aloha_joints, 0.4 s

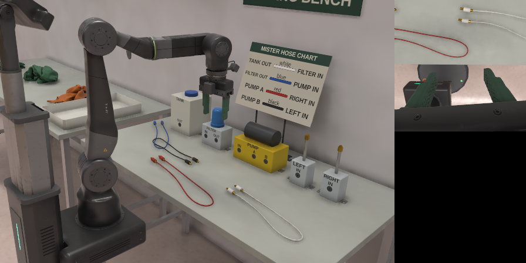R joints 19 10 77 1 91 -25, 413 -187 335, 3 1 -100, 10 -100 0, 70. Torso joints 399. Base. Camera -522 -1097 774, 64 68 -36, 74 -67 3
[0.331, 0.173, 1.348, 0.016, 1.589, -0.428, 0.64, 0.399, 0.000, 0.000, 0.000]

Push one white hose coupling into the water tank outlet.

[0.397, 0.222, 1.432, 0.103, 1.387, -0.795, 0.26, 0.399, 0.000, 0.000, 0.000]
